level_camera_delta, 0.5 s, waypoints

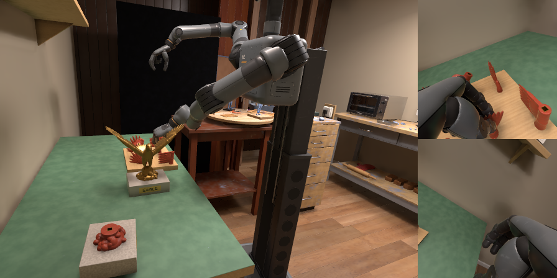R -290 21 1454, 0 100 0, -97 0 -22, 43, tips 17 17 123, 26 77 125, 6 76 124, -13 40 67. L -230 401 1184, -12 94 31, 92 -1 39, 0, tips 17 -40 123, 24 -54 125, 6 -55 124, -13 -40 61. Base. Camera 476, 2 29 96, 100 -7 0

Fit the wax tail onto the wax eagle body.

R500500500t500500500i500500500m500500500r500500500 L502453498500499500500t503481492i499512496m500509495r500499497 B500500500
